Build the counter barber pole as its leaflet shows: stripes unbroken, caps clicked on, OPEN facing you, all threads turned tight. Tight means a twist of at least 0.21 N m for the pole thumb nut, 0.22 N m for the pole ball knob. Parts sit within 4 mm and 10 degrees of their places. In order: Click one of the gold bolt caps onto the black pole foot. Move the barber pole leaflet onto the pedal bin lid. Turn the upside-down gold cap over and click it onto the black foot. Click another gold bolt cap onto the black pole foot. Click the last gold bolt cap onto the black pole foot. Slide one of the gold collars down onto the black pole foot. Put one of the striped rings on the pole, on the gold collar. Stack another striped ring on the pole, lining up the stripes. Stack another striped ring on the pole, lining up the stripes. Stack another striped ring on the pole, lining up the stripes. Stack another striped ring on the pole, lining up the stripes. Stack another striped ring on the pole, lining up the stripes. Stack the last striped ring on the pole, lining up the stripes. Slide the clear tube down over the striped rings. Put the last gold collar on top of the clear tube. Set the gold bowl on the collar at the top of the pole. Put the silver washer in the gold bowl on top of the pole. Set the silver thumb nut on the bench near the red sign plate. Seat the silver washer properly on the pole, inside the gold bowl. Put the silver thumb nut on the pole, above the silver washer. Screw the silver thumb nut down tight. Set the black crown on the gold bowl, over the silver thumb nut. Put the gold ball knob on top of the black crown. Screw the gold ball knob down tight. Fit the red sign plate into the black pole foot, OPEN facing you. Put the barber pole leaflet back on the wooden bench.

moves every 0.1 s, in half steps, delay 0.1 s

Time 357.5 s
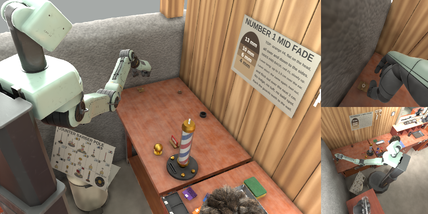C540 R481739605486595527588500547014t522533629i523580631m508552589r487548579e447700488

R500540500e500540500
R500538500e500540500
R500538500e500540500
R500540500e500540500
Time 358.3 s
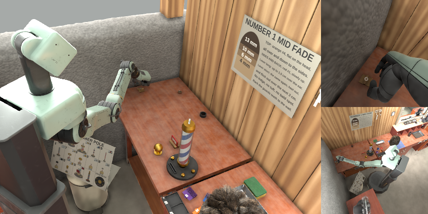C540 R481756605486595527588500547014t522533629i523580631m508552589r487548579e447716488

R500526500e500536500
R500518500e500524500
R500508500
hold
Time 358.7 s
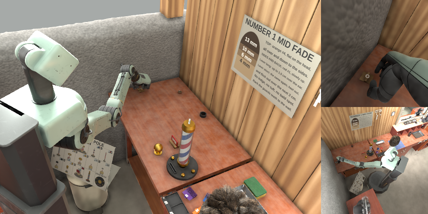C540 R481761605486595527588500547014t522533629i523580631m508552589r487548579e447724488

hold
hold
R500512511500498500500
R499522523500494500500
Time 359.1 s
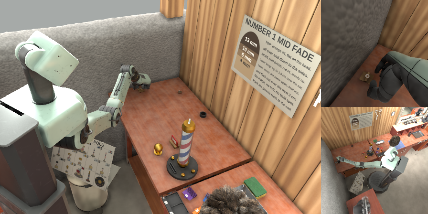C540 R481761605486595527588500547014t522533629i523580631m508552589r487548579e447724488

R499528531501492501500
R499534531501492501500
R501530518
R500522506
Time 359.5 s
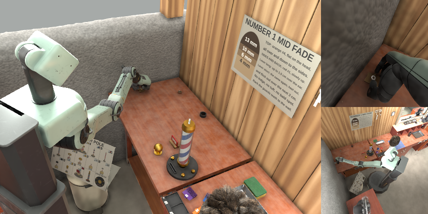C540 R480768611484595526586500552014t522533629i523580631m508552589r487548579e448717492

R500512500
hold
hold
Rt500502500i500498500
Rt500505500i501495500
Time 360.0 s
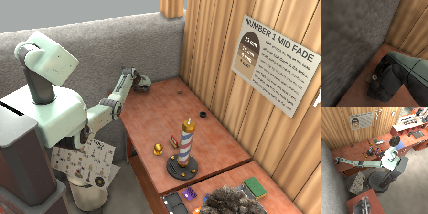C540 R481769612484595527586500552014t523533628i523580630m508552589r487548579e448716493

hold
Ri500495500
Ri500496501
Ri500496501
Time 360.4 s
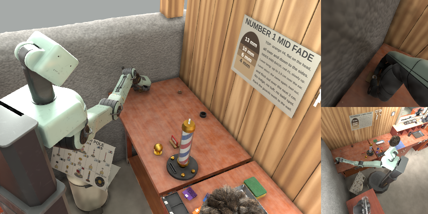C540 R480769612484595527586500552006t523538628i524574630m508552589r487548579e448716493

Rt499502501i500495501
Rt499503501i500495500
Ri501495500
Rt499499500i500499499
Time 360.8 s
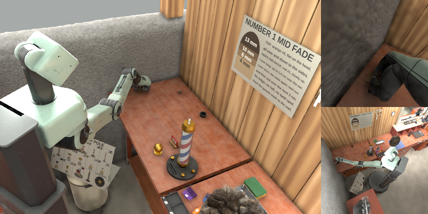C540 R480769612484595527586500552002t522540629i524569631m508552589r487548579e448716493

Rt500501499i501497498m500500499r500500499
Rt500503498i501496497m500500496r500500496
Rt500503499
Rm500500496r500500496
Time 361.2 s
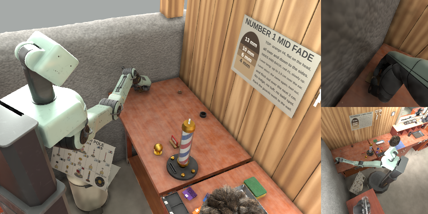C540 R481769612484595527586500552002t523539628i525568631m508553586r487549576e448716493

Rm500500496r500500497
R499500499m500500496r500500497
R499492499m500500496r500501497
R500482500500498500500i500496499m500500497r500501497
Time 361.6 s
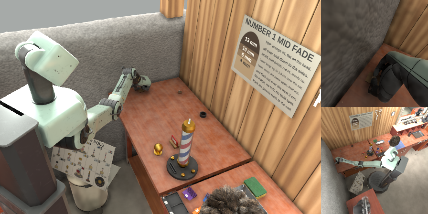C540 R480769612484595527586500552002t523539628i525568631m508553582r487549573e448716493

R500474500t500502499i500497499r500501498
R501472499m500500501r500501500
R500476500r500500502
R500486500m500500502
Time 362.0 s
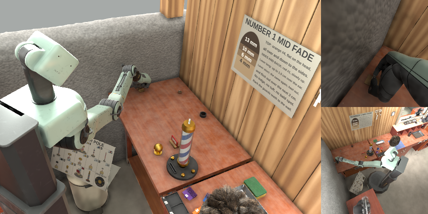C540 R480764612484595527585500552002t522539628i524568631m508553580r487550571e448716493

R500496500
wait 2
R500498500
R500492500e500492500
R500484500e500482500
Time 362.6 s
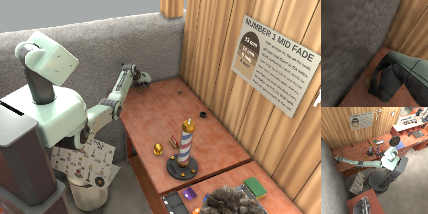C540 R480762612484595527585500552002t522539628i524568631m508553581r487550572e448715493

R500474500e500474500
R501466499e500466500
R500460500e500458500
R500454500e499456501
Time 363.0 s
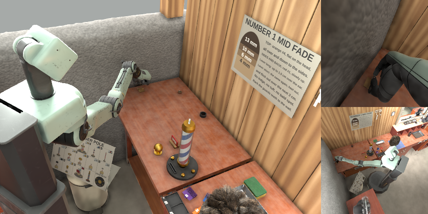C540 R480757612484595527585500552002t522539628i524568631m508553581r487550572e448710493

R500446500e499458501
R500452500e500460500
R500460500e500460500
R500462500e500460500
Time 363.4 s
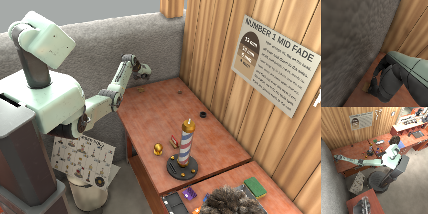C540 R480745612484595527585500552002t522539628i524568631m508553581r487550572e448699493

R500458500e500460500
R500460500e500460500
R500460500e500460500
R501460499e500460500
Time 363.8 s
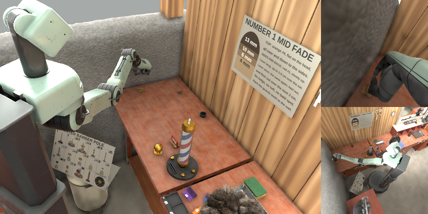C540 R480736612484595527585500552002t522539628i524568631m508553581r487550572e448690493

R501458499e500460500
R500460500e500460500
R500462500e499460501
R500464500e500460500
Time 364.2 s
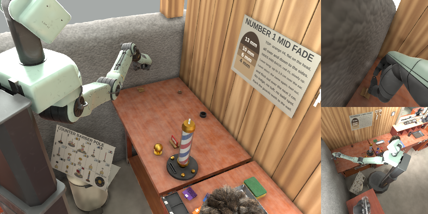C540 R481728612484595527585500552002t522539628i524568631m508553581r487550572e448683493

R500460500e500460500
R499460499e500460500
R499458499e500458500
R500456500e499456501
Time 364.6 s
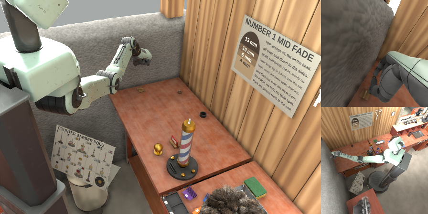C540 R480719612484595527585500552002t522539628i524568631m508553581r487550572e448672493

R500456500e499458501
R500458500e500458500
R500458500e500458500
R500458500e500458500
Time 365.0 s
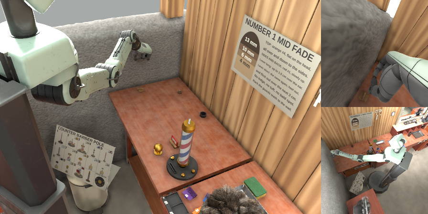C540 R480709612484595527585500552002t522539628i524568631m508553581r487550572e448663493

R500460500e500458500
R500458500e500458500
R501458499e500458500
R501462499e500458500
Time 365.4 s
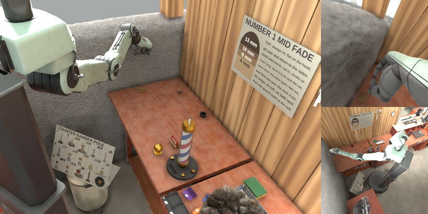C540 R480700612484595527585500552002t522539628i524568631m508553581r487550572e448653493

R500468500e500458500
R500476500e500466500
R500484500e500480500
hold
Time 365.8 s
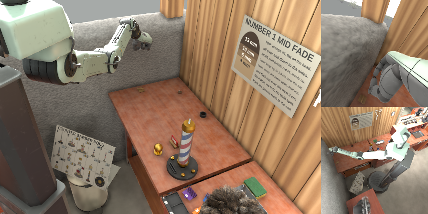C540 R480693612484595527585500552002t522539628i524568631m508553581r487550572e448646493

R500498500
hold
hold
R505494485500502500500
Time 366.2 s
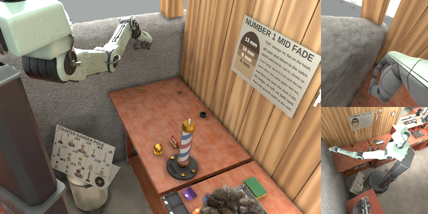C540 R480693612484595527585500552002t522539628i524568631m508553581r487550572e448646493

R512488469
R520484451500504500500
R528480436500506500500
R531480422t501504499
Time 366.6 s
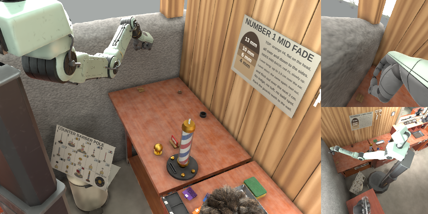C540 R484690604485595527587500550002t522539628i524568631m508553581r487550572e449657486

R533478415499504501500i501496499m500500499r500500499
R537478408499506501500t501505499
R540478400497506500500i501495498m500501498r500501498
R543478391497504500500m500501498
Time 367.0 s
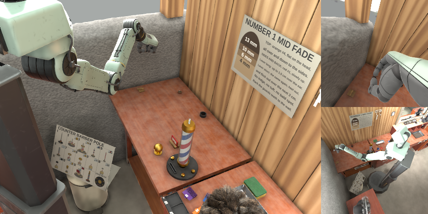C540 R492685584486595529589499546002t523539629i525568632m508553581r487550572e452670474

R545478384499504501500r500501498
R547480380m500500499
R545482378
R545486378496502501500
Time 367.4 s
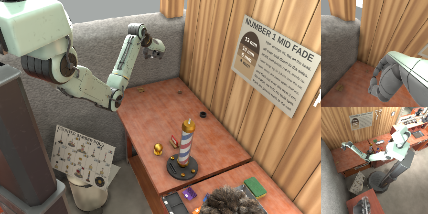C540 R501681559487595529590499544002t523539629i525568632m508553579r487551569e455680460

R547488377
R547490377
R547490377
R547490377
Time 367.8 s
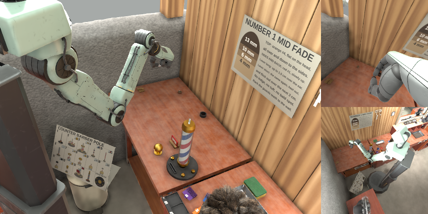C540 R511678532487595529590499543002t523539629i525568632m508553579r487551569e459686446

R545490376
R544492377
R547492377
R547494377
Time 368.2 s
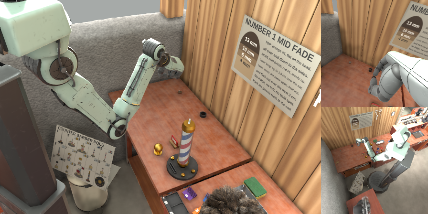C540 R521676505487595528590500543002t523539629i525568632m508553579r487551569e463690433

R547494377499502501500
R545496376499504501500
R545500376499504499500
R547504377499506499500
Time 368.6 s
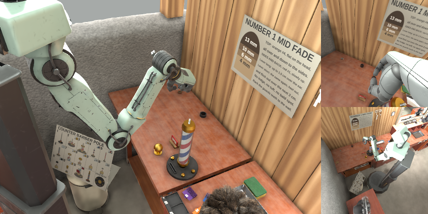C540 R530675481487595529591500542002t523539629i525568632m508553579r487551569e466691424

R545510384499510501500
R539520398499512501500
R527536429497508500500
R516544461497504500500
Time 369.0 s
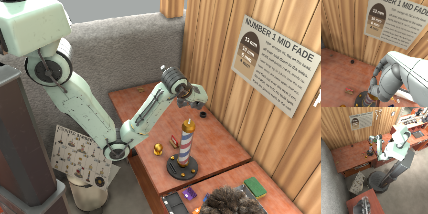C540 R540678454489595530594500535002t523539629i525568632m508553579r487551569e466692411

R506540486
R500528497499502499500
R500514500m500500499
Rt500503498i500497498m500500501r500500501
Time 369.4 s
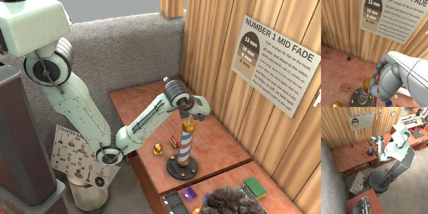C540 R542686450490595529594500534002t523539629i525568632m508553578r487551569e461694410

Rm500500502r500499502
Rm500499503
Rr500499502
hold
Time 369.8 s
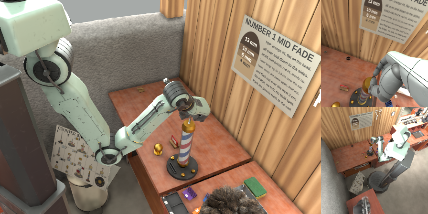C540 R542686450490595529594500533002t523539629i524568631m508552581r487550571e461694410

R497498500
hold
hold
R501506501
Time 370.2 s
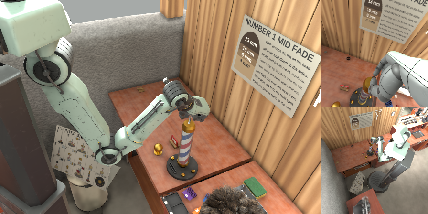C540 R541686450490595529594500533002t523539629i524568631m508552581r487550572e461694410

R504514502
R504516502
R501512501
R500510500
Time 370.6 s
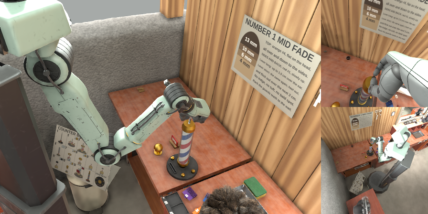C540 R542689451490595529594500534002t523539629i524568631m508552581r487550572e459695410

R500508500
hold
hold
R501512501
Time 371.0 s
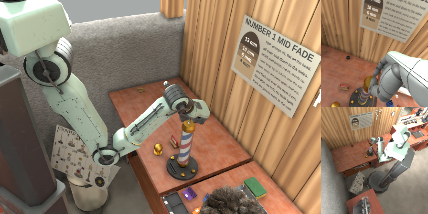C540 R542690451490595529594500533001t523539628i524568631m508552581r487550572e459695410

R500522500
R499528501
R499536501m500500501
R500532503t500503500i501497500
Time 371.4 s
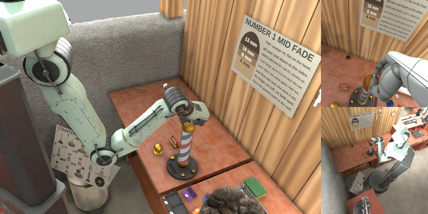C540 R542693451490595529594500534000t523541628i525566630m508552581r487550572e457695409

R500514500m500501499r500500499
Rt499503500
Rt500503499i500497499r500501499
Rt500503499m500500499
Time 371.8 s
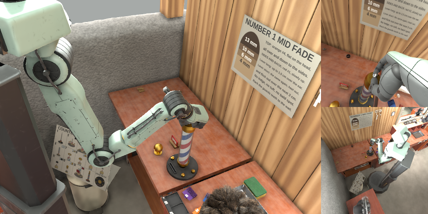C540 R542696451490595529594500534000t523542628i525565631m508553580r487550571e454696409

Rt500503499i500496498m500500499r500501499
Rm500500498
Rt500502499i500498499m500500499
Rt500500499i501500500m500500501r500500501
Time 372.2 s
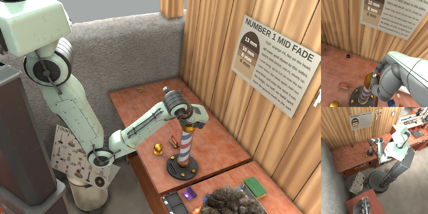C540 R542696451490595529594500533000t523542628i525565630m508553579r487551570e454696409

Rt500499500i500501500
Rt500499500i500501500
R500502500t500499500i500501500
Rt500498500i500502500
